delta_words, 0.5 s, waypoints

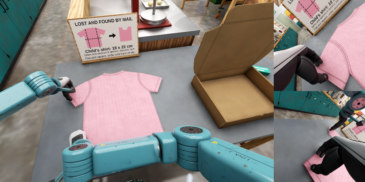R -195 535 142, 0 100 0, -50 0 86, 35, tips 15 22 124, 21 72 126, 4 72 125. L -326 534 396, 0 100 0, 21 0 -98, 35, tips 15 -22 124, 21 -72 126, 4 -72 125. Base. Head 0 52. Camera 556, 0 79 62, 100 0 0

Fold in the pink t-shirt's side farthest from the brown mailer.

R down 7 open 1t500500500i500500500m500500500 L down 8 open 1t500500500i500500500m500500500 B500500500
